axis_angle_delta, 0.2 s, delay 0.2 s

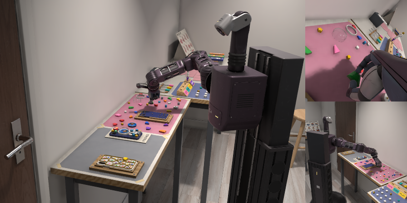R 221 -613 855, 0 0 -100, -33 -94 0, 9, tips 15 23 91, 15 53 92, 6 37 60, -8 34 54, -18 33 49. Base. Camera 642 1076 1500, -23 -91 -34, -97 24 3

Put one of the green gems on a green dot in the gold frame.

position: 4.7 9.1 2.4; rotation: 0.00 0.00 1.00 25.0; gripper: 0.8; thumb: 0.0 0.0 0.0; index: 0.0 -0.1 0.0; middle: 0.0 0.0 0.1; ring: 0.0 0.0 0.0; little: 0.0 0.0 0.1
base: 0.0 0.0 0.0
